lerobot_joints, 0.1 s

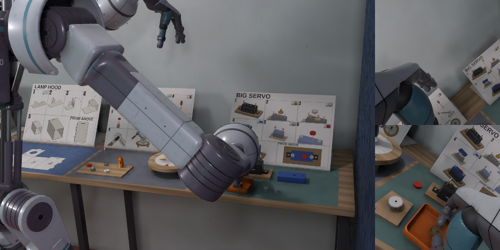R joints 6 54 -16 104 43 -45 11, 551 -415 18, 0 0 -100, 98 22 0, 10, tips 24 36 133, 27 77 135, 9 56 78. L joints 85 15 -58 109 43 -113 69, 636 -94 513, 0 0 -100, -100 0 0, 119, tips 21 14 152, 30 -130 154, 6 -130 154. Torso joints 553. Base. Camera -727 -1016 704, 80 51 -31, 52 -85 -5
{"right_j1.pos": 5.8, "right_j2.pos": 54.0, "right_j3.pos": -15.7, "right_j4.pos": 104.4, "right_j5.pos": 43.0, "right_j6.pos": -45.3, "right_j7.pos": 11.4, "right_grip.pos": 9, "right_thumb_x.pos": 24.4, "right_thumb_y.pos": 35.6, "right_thumb_z.pos": 133.2, "right_index_x.pos": 27.1, "right_index_y.pos": 76.7, "right_index_z.pos": 135.4, "right_middle_x.pos": 8.7, "right_middle_y.pos": 56.1, "right_middle_z.pos": 78.4, "left_j1.pos": 85.3, "left_j2.pos": 15.1, "left_j3.pos": -58.0, "left_j4.pos": 109.5, "left_j5.pos": 43.3, "left_j6.pos": -113.4, "left_j7.pos": 69.2, "left_grip.pos": 100, "left_thumb_x.pos": 21.4, "left_thumb_y.pos": 13.5, "left_thumb_z.pos": 151.9, "left_index_x.pos": 29.9, "left_index_y.pos": -129.6, "left_index_z.pos": 153.6, "left_middle_x.pos": 5.8, "left_middle_y.pos": -130.2, "left_middle_z.pos": 154.5, "t1.pos": 553.1, "forward.pos": 0.0, "left.pos": 0.0, "turn_left.pos": 0.0}

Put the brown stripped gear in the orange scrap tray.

{"right_j1.pos": 6.0, "right_j2.pos": 53.9, "right_j3.pos": -15.8, "right_j4.pos": 104.2, "right_j5.pos": 43.1, "right_j6.pos": -45.5, "right_j7.pos": 11.3, "right_grip.pos": 11, "right_thumb_x.pos": 24.4, "right_thumb_y.pos": 33.6, "right_thumb_z.pos": 133.2, "right_index_x.pos": 26.1, "right_index_y.pos": 78.7, "right_index_z.pos": 135.4, "right_middle_x.pos": 8.8, "right_middle_y.pos": 55.4, "right_middle_z.pos": 79.0, "left_j1.pos": 85.4, "left_j2.pos": 15.0, "left_j3.pos": -57.9, "left_j4.pos": 109.4, "left_j5.pos": 43.3, "left_j6.pos": -113.4, "left_j7.pos": 69.2, "left_grip.pos": 100, "left_thumb_x.pos": 21.4, "left_thumb_y.pos": 13.5, "left_thumb_z.pos": 151.9, "left_index_x.pos": 29.9, "left_index_y.pos": -129.6, "left_index_z.pos": 153.6, "left_middle_x.pos": 5.8, "left_middle_y.pos": -130.2, "left_middle_z.pos": 154.5, "t1.pos": 552.9, "forward.pos": -0.1, "left.pos": -0.1, "turn_left.pos": 0.0}
